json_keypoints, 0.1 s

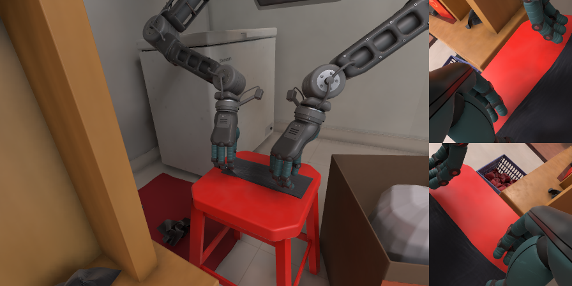R 398 -244 502, -13 2 -99, 97 -19 -13, 29, tips 15 25 124, 22 69 125, 4 69 125, -13 70 122. L 471 -101 502, -9 10 -99, -66 74 13, 29, tips 15 -25 124, 21 -69 125, 4 -69 125, -13 -69 122. Base. Camera 949 -189 819, -89 -16 -42, -13 99 -9
{"right": {"points": [414.3, -246.6, 620.5, 374.5, -239.5, 504.9, 422.2, -248.9, 498.3], "thumb": [14.7, 24.7, 124.2], "index": [21.5, 68.6, 125.3], "middle": [3.9, 68.8, 125.0], "ring": [-12.6, 69.7, 121.7]}, "left": {"points": [481.2, -113.6, 620.6, 454.9, -83.0, 505.0, 487.0, -119.2, 498.5], "thumb": [14.6, -25.1, 124.1], "index": [20.8, -68.9, 125.3], "middle": [4.3, -68.9, 125.1], "ring": [-12.6, -69.2, 121.9]}, "base": [0.0, 0.0, 0.000]}

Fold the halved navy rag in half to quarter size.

{"right": {"points": [410.4, -245.7, 657.6, 366.8, -238.7, 542.5, 421.8, -249.4, 534.9], "thumb": [14.7, 20.8, 124.2], "index": [21.5, 72.5, 125.3], "middle": [3.9, 72.9, 125.0], "ring": [-12.6, 73.6, 121.7]}, "left": {"points": [477.4, -102.8, 662.4, 449.7, -68.6, 547.3, 485.9, -111.2, 539.7], "thumb": [14.6, -21.1, 124.1], "index": [20.8, -72.8, 125.3], "middle": [4.3, -72.8, 125.1], "ring": [-12.6, -73.3, 121.9]}, "base": [0.0, 0.1, 0.000]}
